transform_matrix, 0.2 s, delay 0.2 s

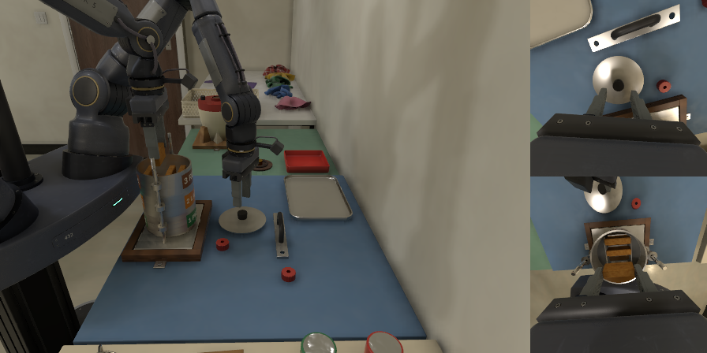R 268 113 223, 1 1 -100, 35 -94 -1, 56. L 425 209 74, -1 -2 -100, -5 -100 2, 43. Base. Camera 703 -469 502, -27 85 -45, 95 31 1
right matrix: 0.936 0.351 0.011 0.268 0.351 -0.936 0.010 0.113 0.014 -0.005 -1.000 0.223; gripper: 0.056
left matrix: 0.999 -0.053 -0.005 0.425 -0.053 -0.998 -0.017 0.209 -0.004 0.017 -1.000 0.074; gripper: 0.043
base: 0.000 0.000 0.000

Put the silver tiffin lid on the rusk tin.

right matrix: 0.942 0.337 0.002 0.266 0.337 -0.942 0.010 0.112 0.005 -0.009 -1.000 0.222; gripper: 0.054
left matrix: 0.998 -0.057 0.002 0.425 -0.057 -0.998 -0.002 0.209 0.002 0.002 -1.000 0.071
